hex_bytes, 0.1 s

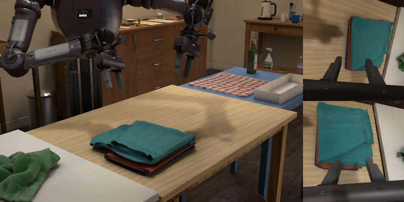R -132 390 1389, 24 78 -58, -62 -33 -71, 52. L 107 345 1408, -21 91 -37, -59 -42 -69, 49. Base. Camera 582, 0 30 95, 100 1 0

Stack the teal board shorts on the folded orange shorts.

7CD8627E784C7D883287A7AC8257BA84D7D880D8CF800800800
